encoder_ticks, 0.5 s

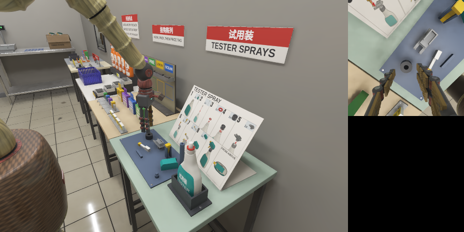R joints -7 25 32 87 0 36 -125, 610 72 75, 0 -1 -100, -74 -67 1, 56. Torso joints 252. Camera 297 -689 548, 47 76 -46, 85 -53 0
1968,2331,2414,3040,2044,2456,625,56,252

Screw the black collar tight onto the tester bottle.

1967,2344,2422,3035,2051,2434,620,56,252
